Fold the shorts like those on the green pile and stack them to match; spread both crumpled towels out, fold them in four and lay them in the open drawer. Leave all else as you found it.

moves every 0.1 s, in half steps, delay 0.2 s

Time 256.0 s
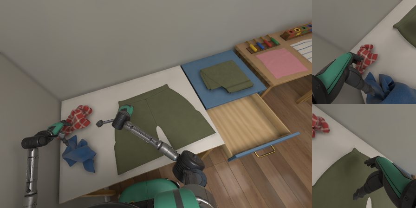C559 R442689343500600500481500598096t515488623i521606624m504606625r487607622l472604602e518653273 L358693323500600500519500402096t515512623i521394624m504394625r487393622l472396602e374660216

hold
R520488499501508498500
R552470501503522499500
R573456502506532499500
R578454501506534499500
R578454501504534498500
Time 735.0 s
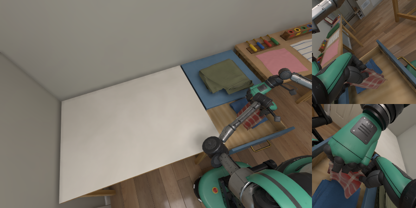C559 R633710378501600500405501469000t517537624i521552626m503549626r488547621l473549610e717668334 L641711354500600500405500469000t516463624i521447626m503450626r487452622l472451609e555684297

hold
hold
hold
hold
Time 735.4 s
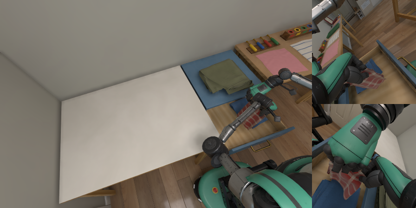C559 R633710377501600500405501469000t517537624i521552626m503549626r488547621l473549610e717668335 L641711354500600500405500469000t516463624i521447626m503450626r487452622l472451609e555684297

hold
hold
hold
hold
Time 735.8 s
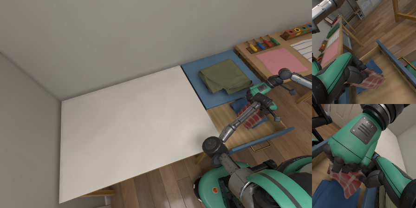C559 R633710377501600500405501469000t517537624i521552626m503549626r488547621l473549610e717668335 L641711354500600500405500469000t516463624i521447626m503450626r487452622l472451609e555684297

hold
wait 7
R500510500 L500508500
R498518499 L498518499
R492522497501500498500 L492522495502500497500
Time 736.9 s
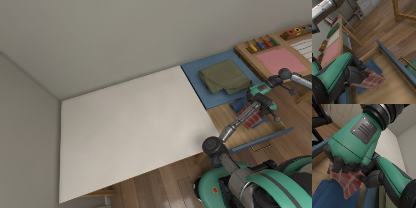C559 R633710378501600500405501469000t517537624i521552626m503549626r488547621l473549610e717668335 L641711354500600500405500469000t516463624i521447626m503450626r487452622l472451609e555684297

R484520495502500494500 L483520493502500494500
R477516492503500492500 L477518492502498494500
R475514491 L475516491502500494500
R473512490502500497500 L473514490502500494500
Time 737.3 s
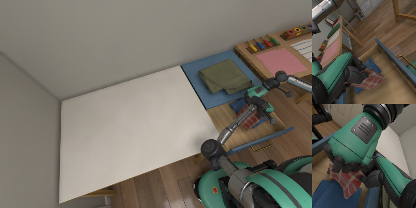C559 R631715377504600501405504469000t517537624i521552626m503549626r488547621l473549610e716670335 L639716353503600500405503469000t516463624i521447626m503450626r487452622l472451609e553687294

R473512490502500497500 L473514490
R473514490502500497500 L473514490502500497500
R475518491501500496500 L475516491
R475518491 L475518491501500498500
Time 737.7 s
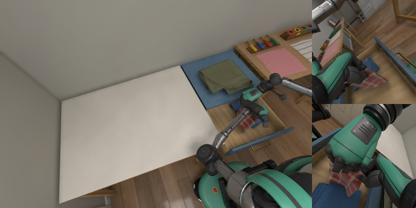C559 R625718375507600502405507469000t517537624i521552626m503549626r488547621l473549610e712671336 L633719352506600502405506468000t516463624i521447626m503450626r487452622l472451609e548689289

R477518492501500498500 L477518492
R481518492 L481520492
R486518496 L486520493
R489520495499500502500 L489520495
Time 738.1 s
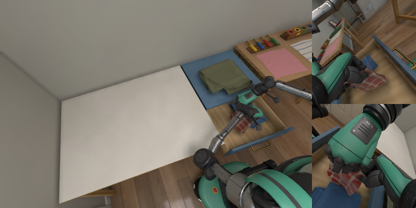C559 R620722373509600503405509469000t517537624i521552626m503549626r488547621l473549610e708673337 L628723350508600502405508469000t516463624i521447626m503450626r487452622l472451609e544691284

R489520495 L489520495499500502500
R491520496501500503500 L489520495
R491518496 L489518495
R492510497
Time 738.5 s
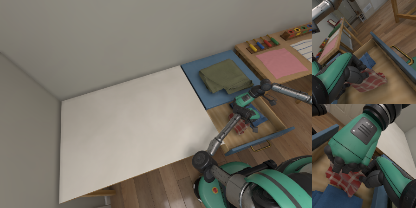C559 R618726372508600502405508469000t517537624i521552626m503549626r488547621l473549610e706675337 L626727349507600502405507469000t516463624i521447626m503450626r487452622l472451609e543692282

L498502499
hold
hold
hold
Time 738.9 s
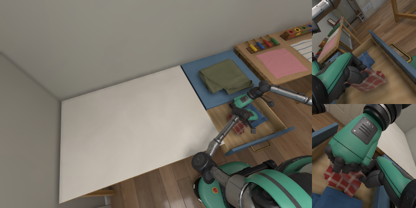C559 R616728372507600502405508469000t517537624i521552626m503549626r488547621l473549610e705677336 L624729349507600502405507469000t516463624i521447626m503450626r487452622l472451609e542692280

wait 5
R489508495 L489508495499500502500
R477516492499500502500e483504503 L478516490
R471520490 L470520487499500502500
R471518490501500503500 L469520489501500503500
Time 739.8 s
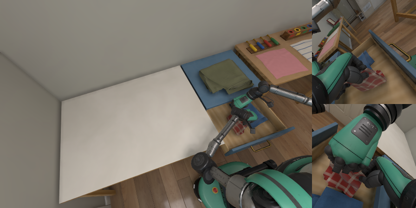C559 R615730371507600502405507469000t517537624i521552626m503549626r488547621l473549610e704677336 L623730348506600501405506469000t516463624i521447626m503450626r487452622l472451609e541692280

R472522489499500504500 L471522490499500504500
R471522490 L472524489
R471524490498500503500 L470524487498500503500
R469524489 L469524489
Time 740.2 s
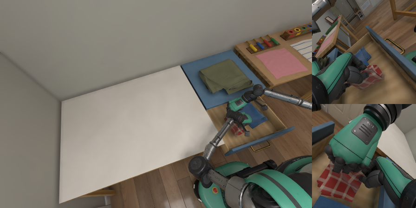C559 R608734369505600502405505469000t517537624i521552626m503549626r488547621l473549610e700679337 L616735346504600501405504469000t516463624i521447626m503450626r487452622l472451609e538692276

R469524489501500503500 L471524490499500502500
R469522489501500503500 L472524489499500504500
R472524489499500504500 L472524489
R475526491 L472526489
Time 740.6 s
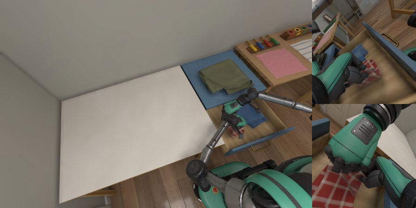C559 R602740367503600501405503469000t517537624i521552626m503549626r488547621l473549610e695682336 L610740344503600500405503469000t516463624i521447626m503450626r487452622l472451609e535692272

R473528490 L473528490499500502500
R474526492499500502500 L472526491
R480520494 L481522492499500502500
R487514494 L487516494
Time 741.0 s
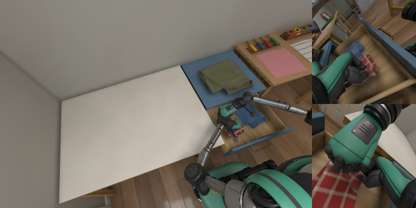C559 R596745365501600500405501469000t517537624i521552626m503549626r488547621l473549610e690685335 L604746342500600500405500469000t516463624i521447626m503450626r487452622l472451609e532692269

R491512496 L491512496
R491510496 L491510496
R494506498
L498502499
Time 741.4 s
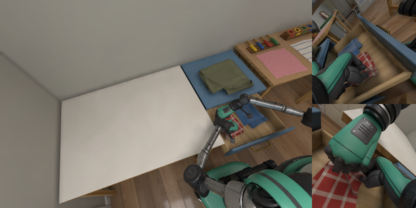C559 R593749364501600500405501469000t517537624i521552626m503549626r488547621l473549610e686686334 L601750341500600500405500469000t516463624i521447626m503450626r487452622l472451609e531692267

hold
hold
hold
hold
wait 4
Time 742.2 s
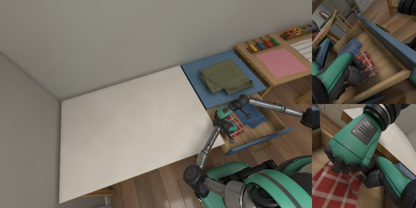C559 R592749364501600500405501469000t517537624i521552626m503549626r488547621l473549610e685687334 L600750340500600500405500469000t516463624i521447626m503450626r487452622l472451609e531692266

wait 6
R498492499 L498490499
R497482498 L497482498
R496478499 L495478497
R496480499 L495480497
R498486499 L496488499
R500494500
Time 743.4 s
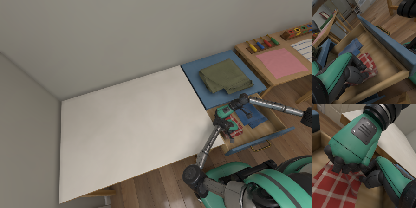C559 R592747364501600500405501469000t517537624i521552626m503549626r488547621l473549610e686686335 L600747340500600500405500469000t516463624i521447626m503450626r487452622l472451609e530692266

L500498500
hold
hold
hold
hold
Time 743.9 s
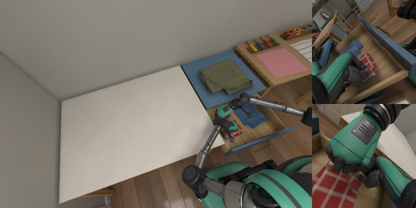C559 R591745363501600500405501469000t517537624i521552626m503549626r488547621l473549610e686686335 L599746340500600500405500469000t516463624i521447626m503450626r487452622l472451609e529691266

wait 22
R516484505 L518484505
R533468512 L534468510
R542460516 L541460515
R542460516e539480509 L542460513
R541460515e538478508 L542460513
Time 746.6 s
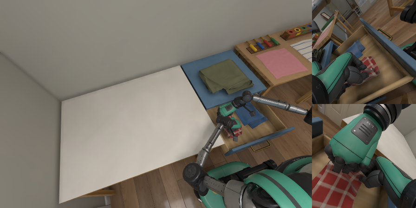C559 R596741365501600500405501469000t517537624i521552626m503549626r488547621l473549610e689684335 L604742342500600500405500469000t516463624i521447626m503450626r487452622l472451609e531691268

R539462514 L540462512
R539460514 L540462512
R540462512 L541462510
R540462512 L540462512
